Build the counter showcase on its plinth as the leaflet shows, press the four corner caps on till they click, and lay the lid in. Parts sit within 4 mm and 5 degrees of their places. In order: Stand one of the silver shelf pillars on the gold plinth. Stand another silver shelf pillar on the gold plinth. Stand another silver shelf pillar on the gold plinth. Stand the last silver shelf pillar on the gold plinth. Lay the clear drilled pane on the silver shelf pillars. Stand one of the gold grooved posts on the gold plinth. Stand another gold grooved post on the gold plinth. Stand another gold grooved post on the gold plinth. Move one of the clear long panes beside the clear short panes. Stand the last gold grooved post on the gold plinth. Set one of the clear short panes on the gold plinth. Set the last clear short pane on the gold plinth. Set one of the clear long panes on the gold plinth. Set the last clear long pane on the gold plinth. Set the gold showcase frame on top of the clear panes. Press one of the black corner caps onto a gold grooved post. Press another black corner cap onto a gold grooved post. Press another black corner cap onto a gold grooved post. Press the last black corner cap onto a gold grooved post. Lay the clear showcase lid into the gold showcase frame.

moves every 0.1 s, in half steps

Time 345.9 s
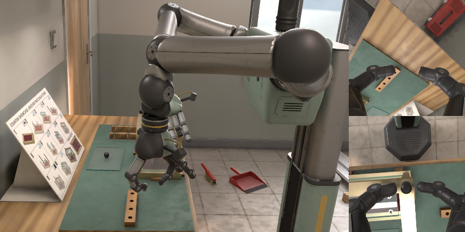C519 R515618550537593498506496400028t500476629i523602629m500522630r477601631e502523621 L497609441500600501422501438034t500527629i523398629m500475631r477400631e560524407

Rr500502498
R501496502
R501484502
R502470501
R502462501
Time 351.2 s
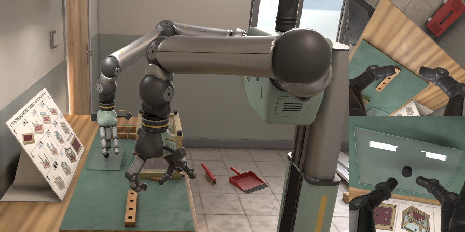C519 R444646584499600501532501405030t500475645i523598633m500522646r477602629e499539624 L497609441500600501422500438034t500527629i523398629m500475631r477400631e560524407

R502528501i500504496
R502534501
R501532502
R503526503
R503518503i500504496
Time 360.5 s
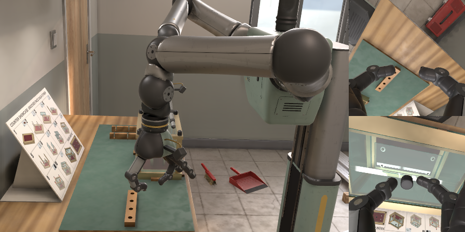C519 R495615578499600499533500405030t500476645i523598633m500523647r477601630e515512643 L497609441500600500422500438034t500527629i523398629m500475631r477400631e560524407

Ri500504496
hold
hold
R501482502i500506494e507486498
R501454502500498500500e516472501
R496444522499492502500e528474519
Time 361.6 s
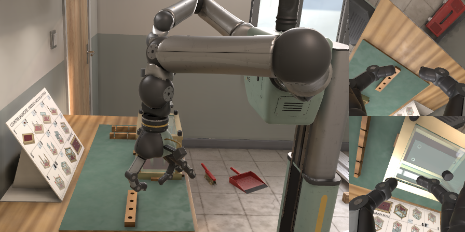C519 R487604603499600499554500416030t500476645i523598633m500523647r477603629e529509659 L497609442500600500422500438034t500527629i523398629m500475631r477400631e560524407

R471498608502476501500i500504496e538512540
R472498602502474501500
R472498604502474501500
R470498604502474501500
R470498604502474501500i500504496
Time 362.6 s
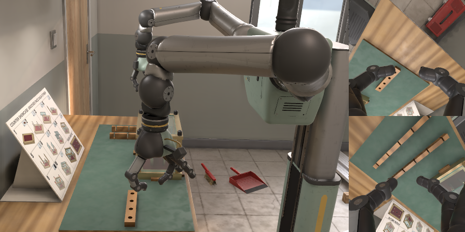C519 R472606652499600500584501446030t500475645i523599632m500523647r477603629e542517673 L497609442500600500422500438034t500527629i523398629m500475631r477400631e560524407

R498524508502492501500i500504496
R500510500
hold
hold
hold
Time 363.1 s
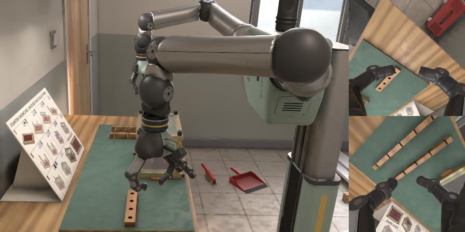C519 R472609652499600501585502448030t500475645i523598633m500523647r477603629e541518673 L497609442500600500422500438034t500527629i523398629m500475631r477400631e560524407

Ri500504496
hold
R502498499
hold
R502498499i500504496
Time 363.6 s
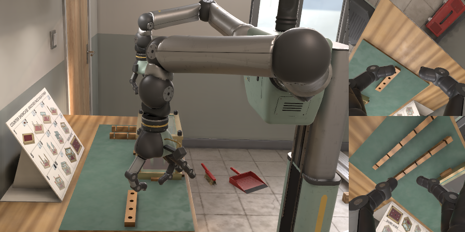C519 R472609652498600501585502448030t500475645i523598633m500523647r477603629e541518673 L497609442500600500422500438034t500527629i523398629m500475631r477400631e560524407

hold
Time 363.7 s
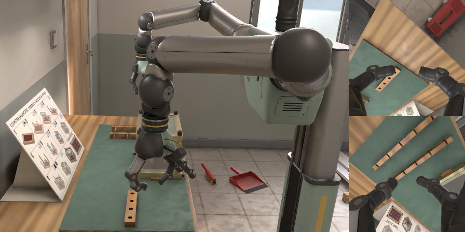C519 R472609652498600501585502448030t500475645i523598633m500523647r477603629e541518673 L497609442500600500422500438034t500527629i523398629m500475631r477400631e560524407

hold
hold
Ri500504496
hold
Ri500506494
hold
hold
Ri500504496
hold
hold
hold
hold
Ri500504496
hold
hold
hold
Ri500504496
hold
hold
hold
Ri500504496
hold
hold
hold
Ri500504496
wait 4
Ri500504496
done
